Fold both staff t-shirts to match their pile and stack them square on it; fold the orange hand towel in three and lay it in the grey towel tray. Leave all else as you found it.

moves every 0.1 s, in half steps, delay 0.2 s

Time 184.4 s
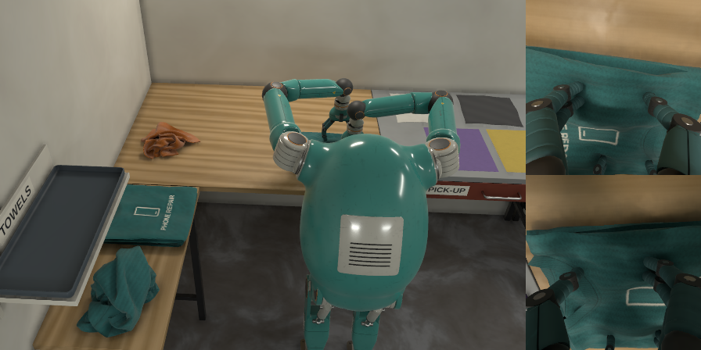C540 R591810650501600500400501505085t500448646i512550646m488550646e665747652 L584812691500600500600500495085t500552646i512450647m488449647e516743661

R500504500 L500504500
R500504500 L500506500
R500504500 L500506500
L500506500
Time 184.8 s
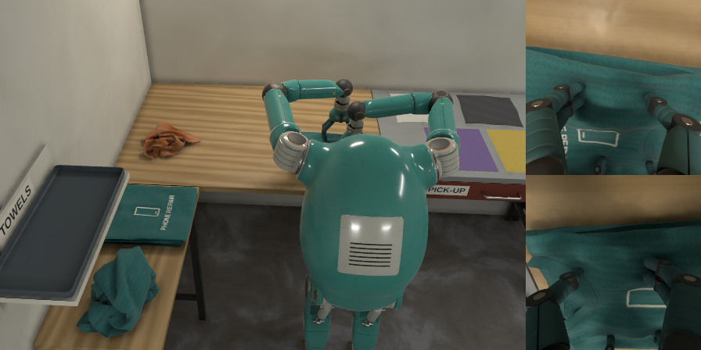C540 R591811650501600500400501505085t500448646i512550646m488550646e665747652 L584813691500600500600500495085t500552646i512450647m488449647e516744661

R500504500
R500504500 L500504500
R500504500 L500506500
hold
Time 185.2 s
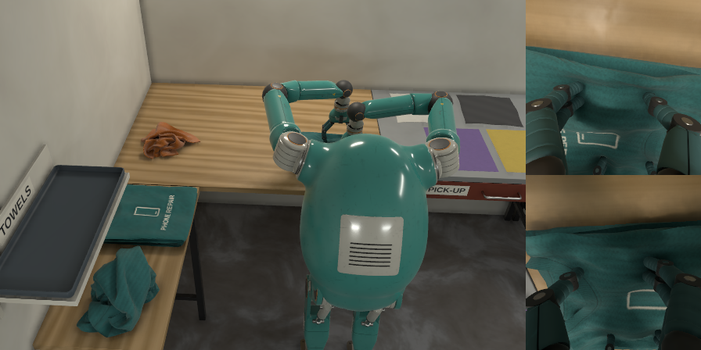C540 R591812650501600500400501505085t500448646i512550646m488550646e665748652 L584813691500600500600500495085t500552646i512450647m488450647e516744661

R500502500
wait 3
R500502500 Lm500500499
L500504500t500500499i500500499
R500502500
R500502500
